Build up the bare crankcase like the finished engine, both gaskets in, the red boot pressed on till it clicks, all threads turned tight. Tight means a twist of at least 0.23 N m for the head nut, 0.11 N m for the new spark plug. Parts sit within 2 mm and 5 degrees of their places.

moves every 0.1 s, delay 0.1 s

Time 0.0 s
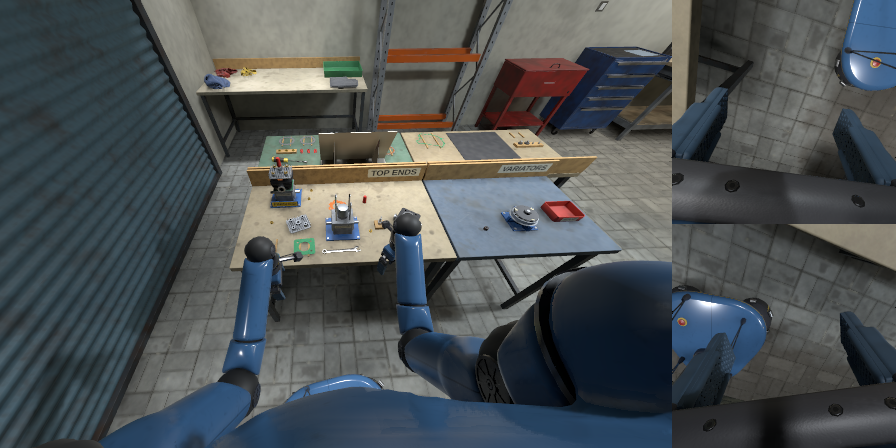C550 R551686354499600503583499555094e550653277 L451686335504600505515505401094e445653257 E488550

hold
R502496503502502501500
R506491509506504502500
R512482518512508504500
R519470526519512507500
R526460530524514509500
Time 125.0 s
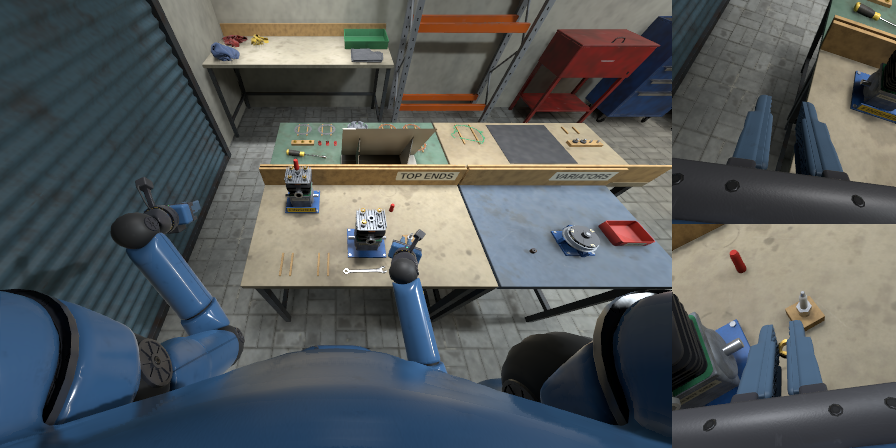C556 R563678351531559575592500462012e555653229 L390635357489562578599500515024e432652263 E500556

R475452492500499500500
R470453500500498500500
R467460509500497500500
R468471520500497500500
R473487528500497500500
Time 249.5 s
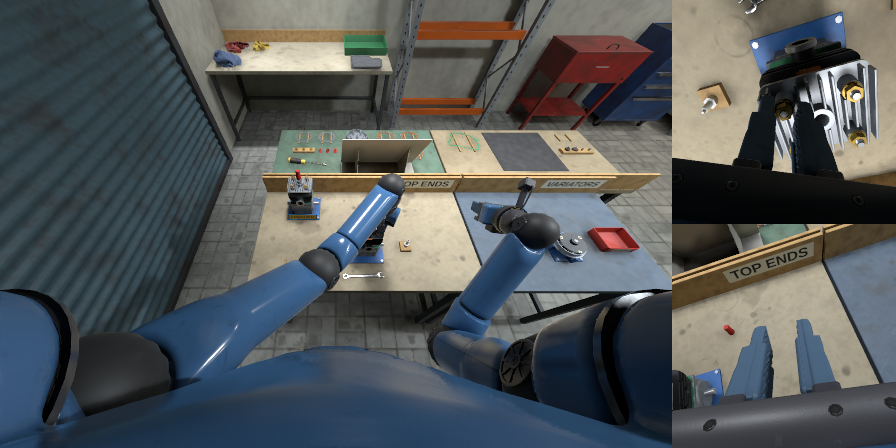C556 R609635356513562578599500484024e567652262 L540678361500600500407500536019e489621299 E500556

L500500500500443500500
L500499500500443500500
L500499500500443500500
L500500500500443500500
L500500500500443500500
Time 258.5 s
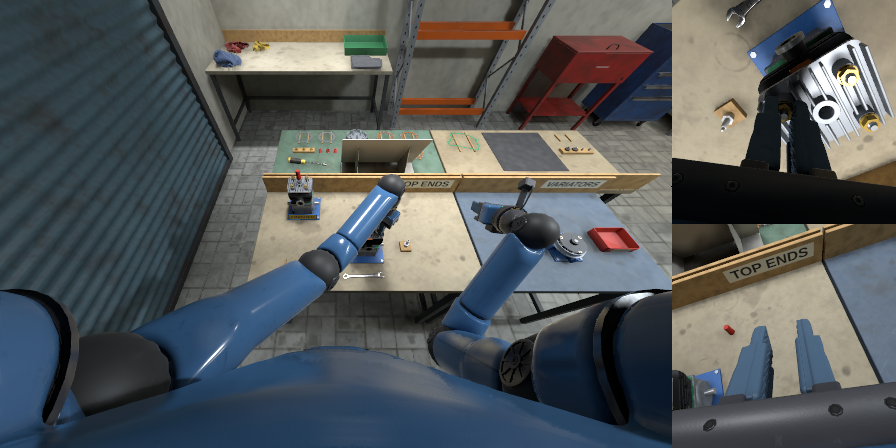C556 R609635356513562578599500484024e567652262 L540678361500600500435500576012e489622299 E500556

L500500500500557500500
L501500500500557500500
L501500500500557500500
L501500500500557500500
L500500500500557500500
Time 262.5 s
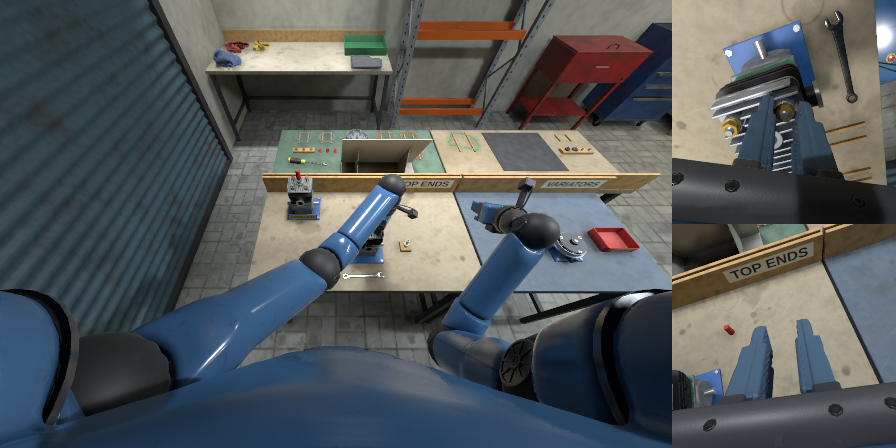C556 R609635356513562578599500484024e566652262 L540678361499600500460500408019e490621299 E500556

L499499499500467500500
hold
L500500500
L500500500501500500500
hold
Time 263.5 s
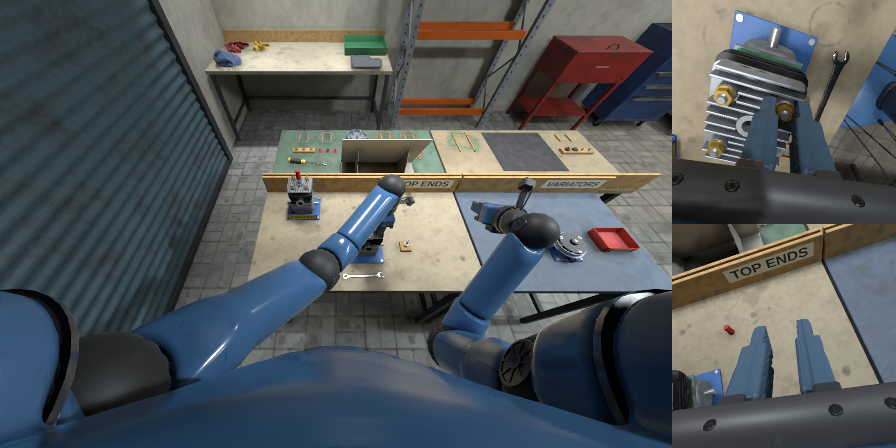C556 R609635356513562578599500484024e567652262 L540678361500600500511500401013e489622299 E500556

hold
hold
L500499500500504500500
L500499500500523500500
L500499500500544500500
L500499500500553500500
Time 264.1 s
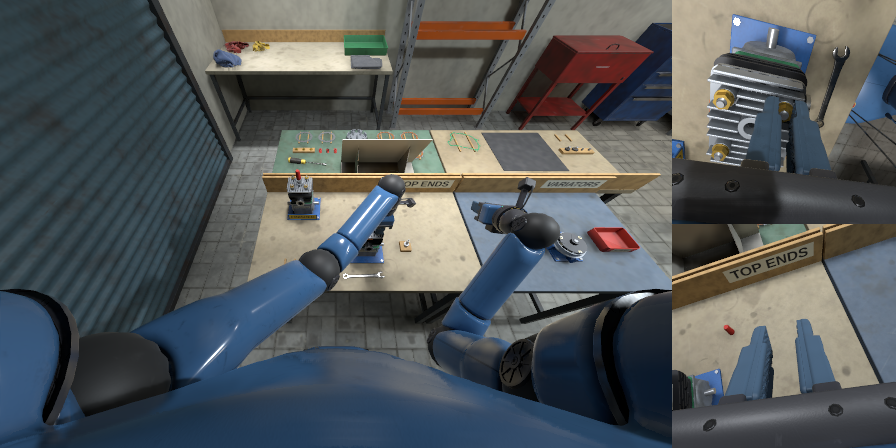C556 R609635356513562578599500484024e566652262 L540678361500600500495500400012e489622299 E500556

L500499500500554500500
L500500500500554500500
L500500500500554500500
L500500500500555500500
L500500500500555500500
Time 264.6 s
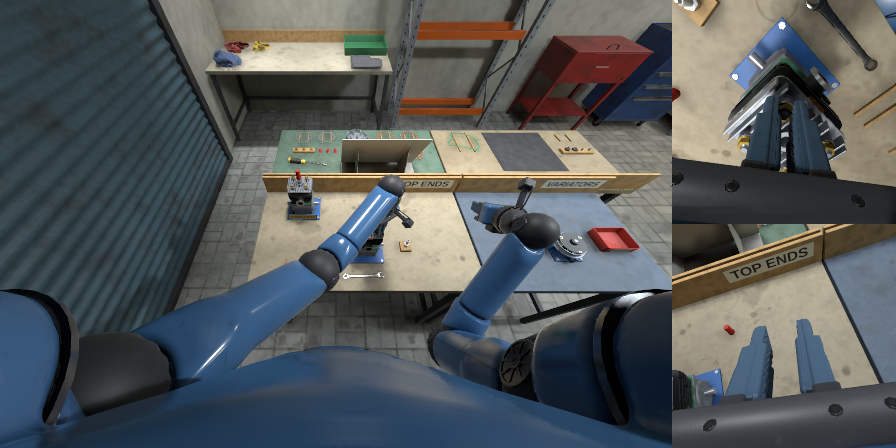C556 R609635356513562578599500484024e567652262 L540678361500600500412500452012e489622299 E500556

L500500500500554500500
L500500500500554500500
L500500500500555500500
L500500500500555500500
L500500500500554500500
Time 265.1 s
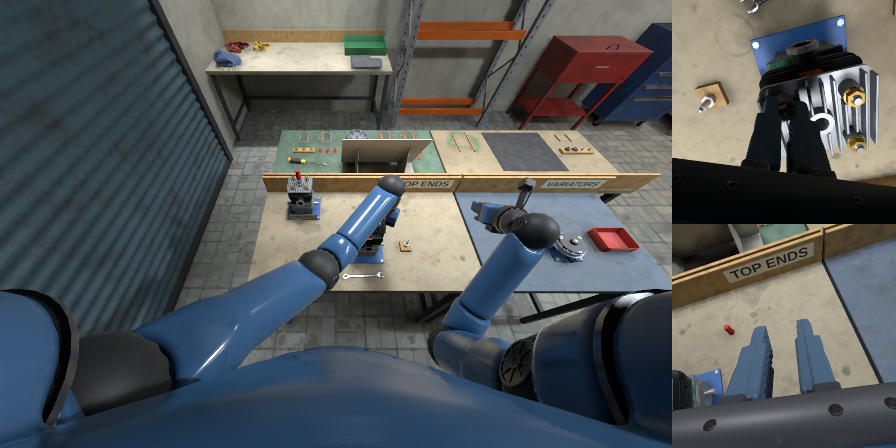C556 R609635356513562578599500484024e567652262 L540678361500600500414500552012e489622299 E500556

L500500500500554500500
L500500500500555500500
L500500500500555500500
L500500500500554500500
L500500500500554500500
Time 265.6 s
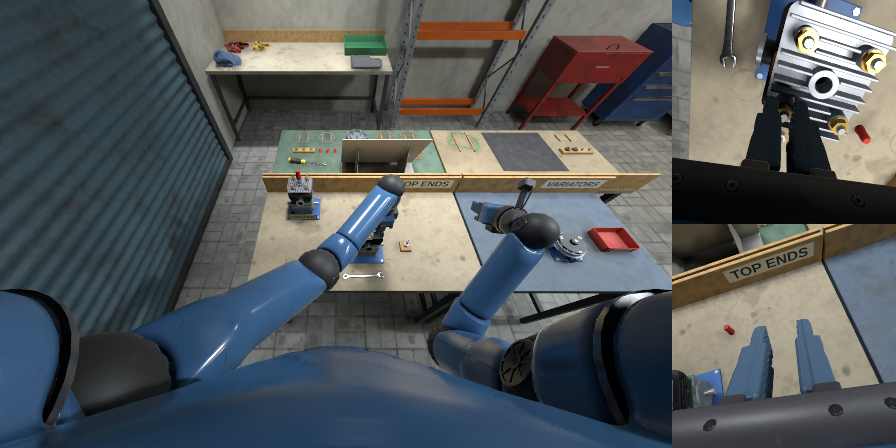C556 R609635356513562578599500484024e567652262 L540679361500600500502500600012e489622299 E500556

L500500500500555500500
L500500500500551500500
L500500500500532500500
L500500500500512500500
hold
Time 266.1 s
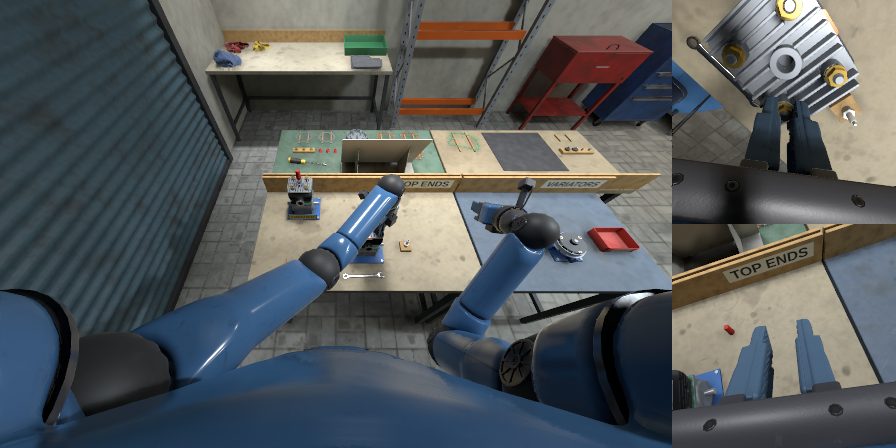C556 R609635356513562578599500484024e567652262 L539679361500600500578500563013e489621299 E500556

hold
L500500500500501500510
L500500500500501500506
hold
hold
L500495500
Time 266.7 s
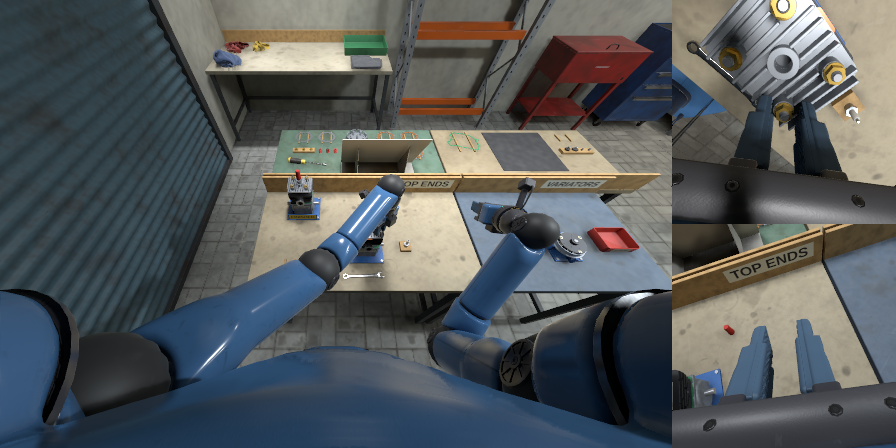C556 R609635356513562578599500484024e566652262 L539679361500600500579500561023e489621299 E500556

L500488500
L499483498500495499515
L497482495499486497500
L494486490498474494500
L491492485496462491500
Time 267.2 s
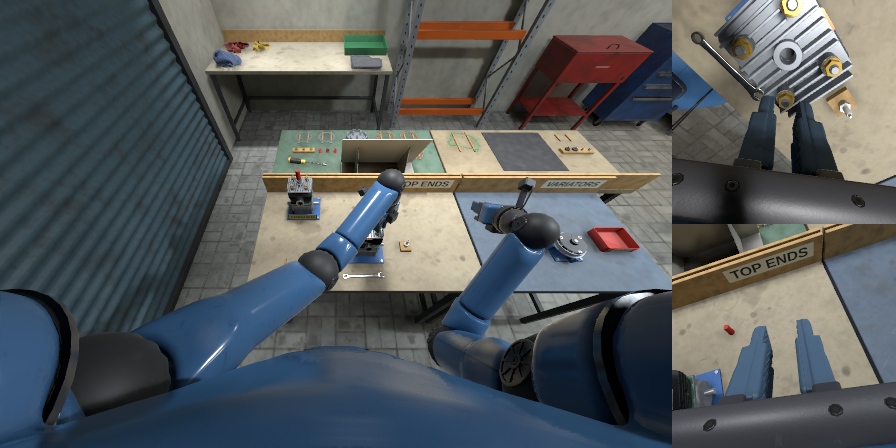C556 R609635356513562578599500484024e566652262 L539672360502600499573499568019e488623298 E500556

L489497481493454490500
L488499479491451490500
L489500479489451490500
L490501478486452490500
L490502479484452491500
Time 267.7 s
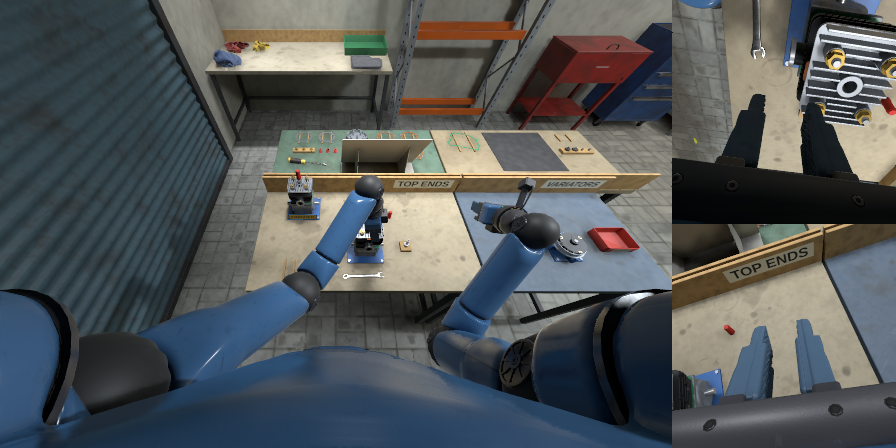C556 R609635356513562578599500484024e567652262 L534670350523597497497504600034e477636289 E500556

L491503479482452491500
L493503480480453492500
L495504482478454492500
L496506484476455492500
L498509486475455492500
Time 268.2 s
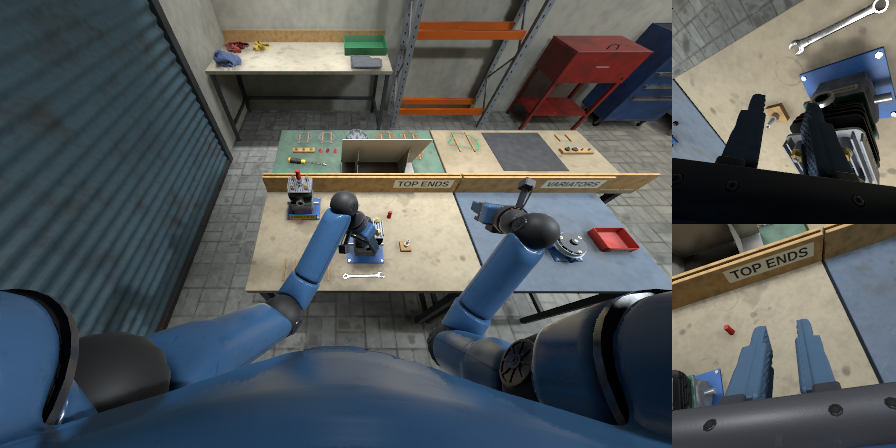C556 R609635356513562578599500484024e567652262 L529672339543590494425540553034e465646278 E500556

L500512488473456492500
L502515491471458492500
L503519494470459492500
L504525497469459493500
L505531500468460493500
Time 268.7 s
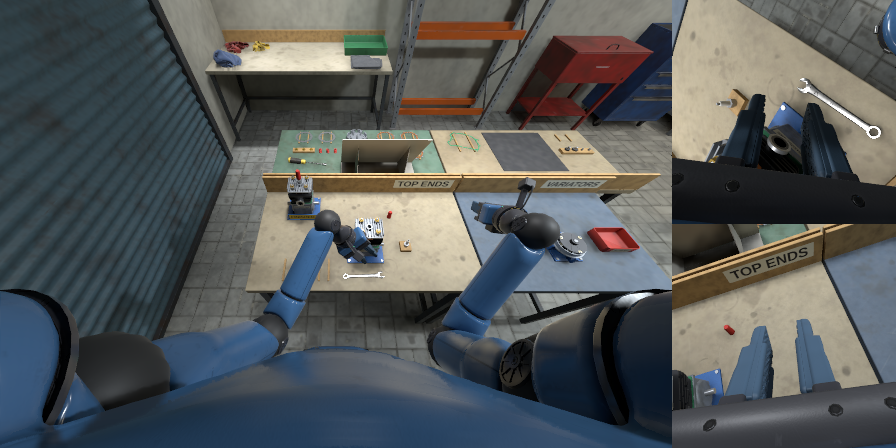C556 R609635356513562578599500484024e567652262 L529679333562578493427554459034e457651268 E500556

L505537503468461492500
L503542505469463493500
L501545506471465494500
L501540506477472495500
L500528504485482497500
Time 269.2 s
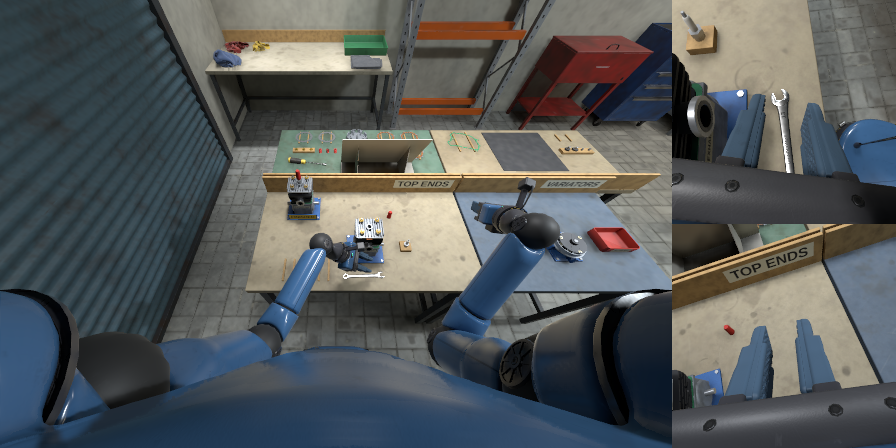C556 R609635356513562578599500484024e567652262 L531700335575566499486515402034e454652263 E500556

L499515502492490499500
hold
L500501500500499500500
hold
hold
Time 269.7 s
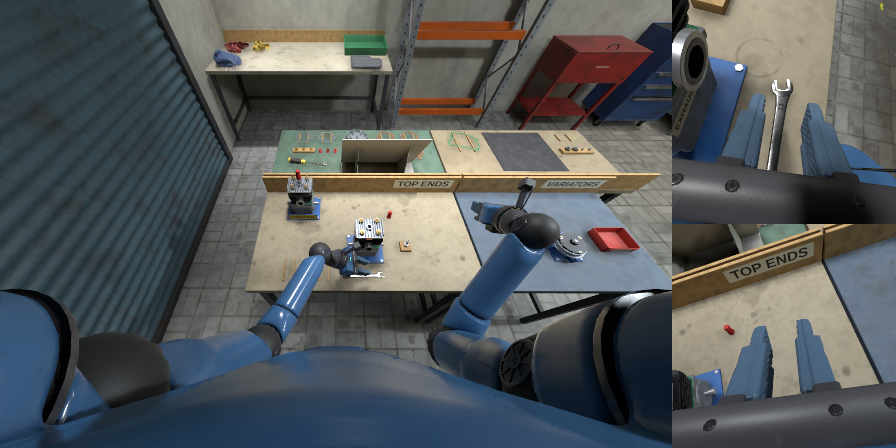C556 R609635356513562578599500484024e566652262 L531708336577564504505500400034e454652263 E500556

L502505500
L505512500
L507519500
L508524500
L506524500
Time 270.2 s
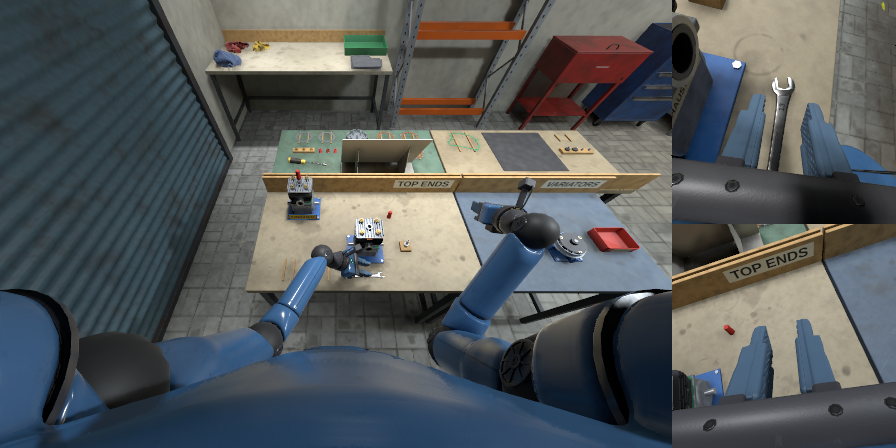C556 R609635356513562578599500484024e567652262 L533714336577564504505500400034e455651265 E500556

L503520500
L501515500
L499512500
L499506500
hold
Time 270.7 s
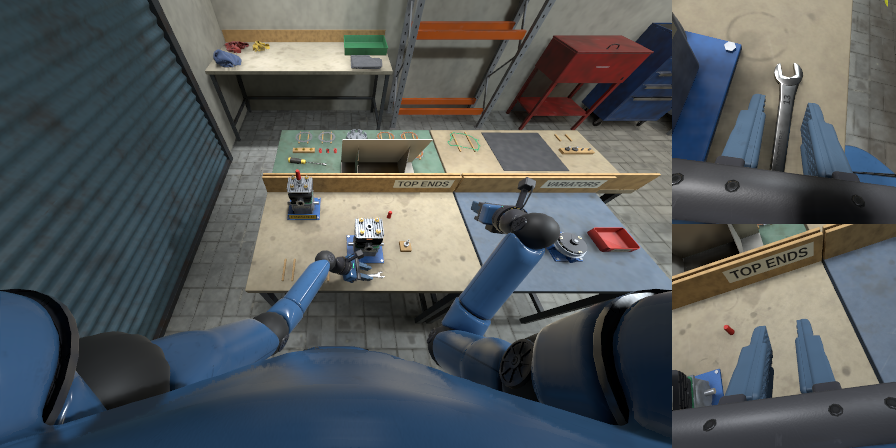C556 R609635356513562578599500484024e566652262 L535724336577564504505500400034e458650271 E500556

hold
L500500499
L500500499500500500466
hold
hold
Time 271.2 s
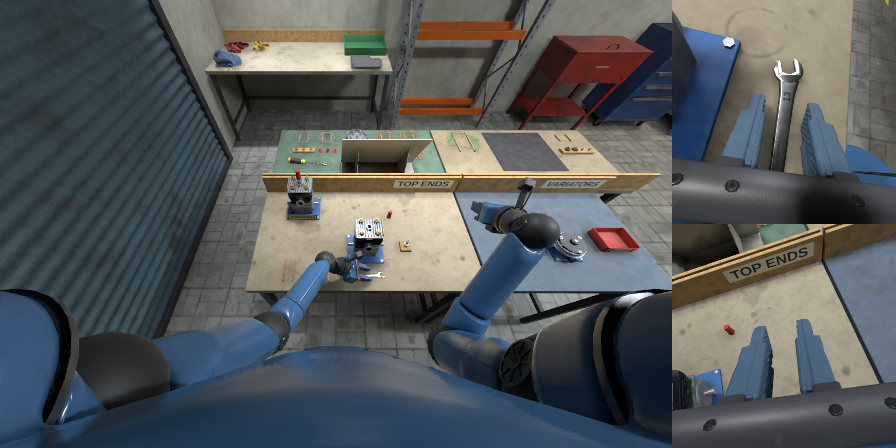C556 R609635356513562578599500484024e566652262 L535725336577564504505500400034e458650271 E500556

hold
hold
hold
L500499500
L500492500
L500483500
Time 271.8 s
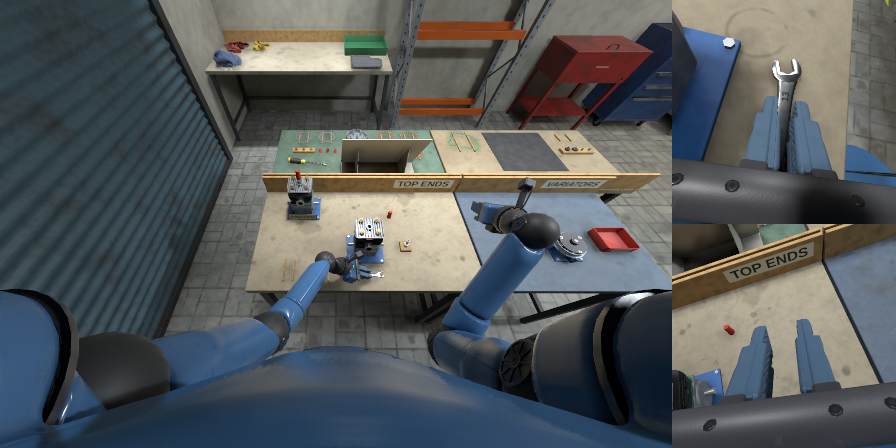C556 R609635356513562578599500484024e566652262 L535724336577564504505500400013e458650270 E500556

L498475498500499501500
L495466497500497501500
L488457495499494502500
L482449494499491503500
L481445497498487503500
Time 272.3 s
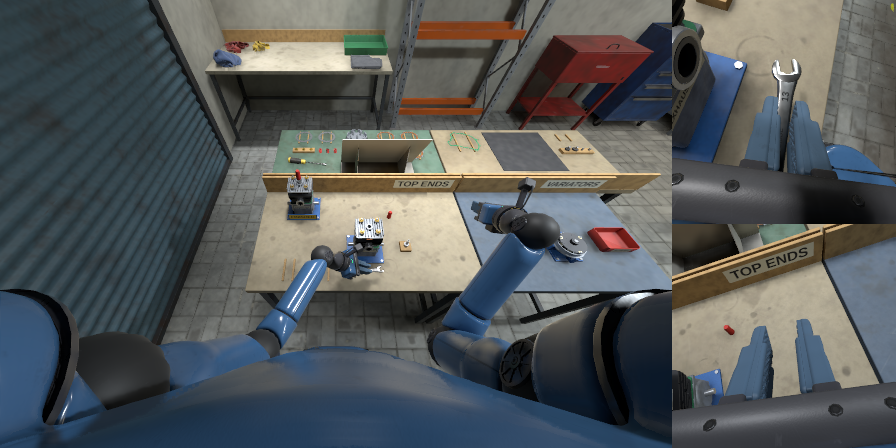C556 R609635356513562578599500484024e566652262 L531706335574567509512499401013e453653261 E500556

L482443503497485504500
L485442510497483505500
L488443516497482505500
L492445523496482504500
L496449529496483503500
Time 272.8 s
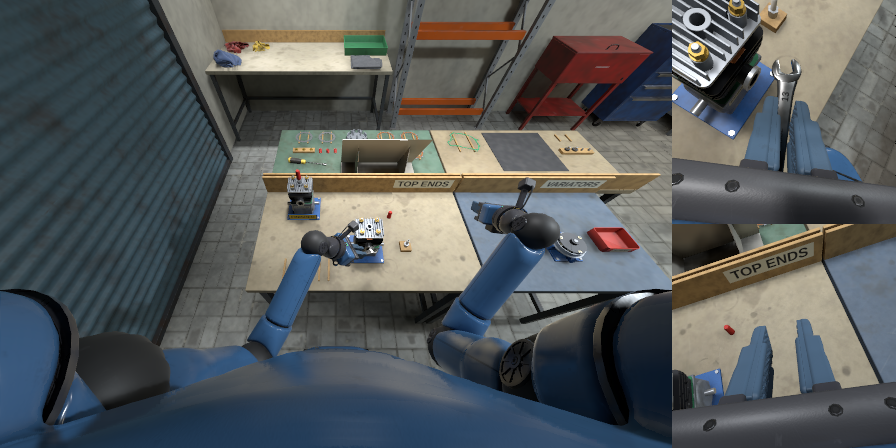C556 R609635356513562578599500484024e567652262 L522675339563573526542497409013e450654254 E500556

L502462534497485503500
L508478537497487503500
L513499537497490502500
L516515534498492502500
L514519525499494501500
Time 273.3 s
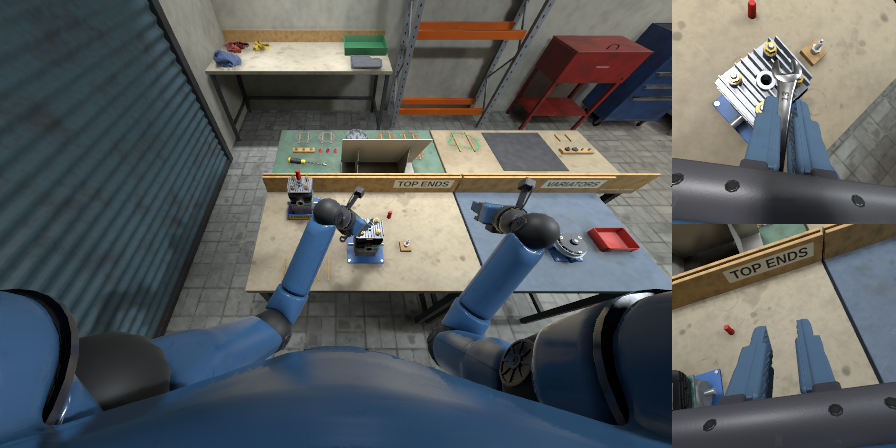C556 R609635356513562578599500484024e566652262 L526663358551578535563494423013e460649271 E500556

L509515514
L504508505500499500500
hold
hold
hold
